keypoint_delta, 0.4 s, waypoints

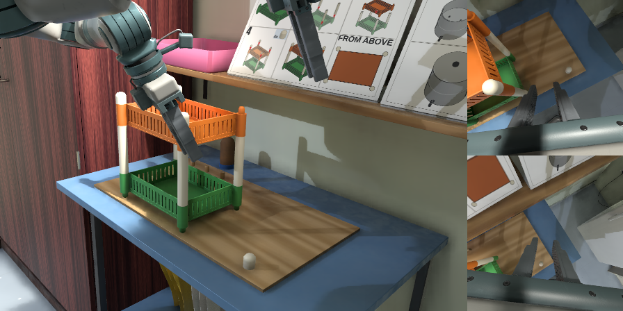R 153 111 777, 38 92 4, 10 0 -100, 31. L -72 278 803, 41 89 21, 43 1 -90, 35. Base. Camera 1275, 1 34 94, 100 -4 0

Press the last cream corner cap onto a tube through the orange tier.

R500500500499500500499500500 L592642460489504479504504484 B500500500
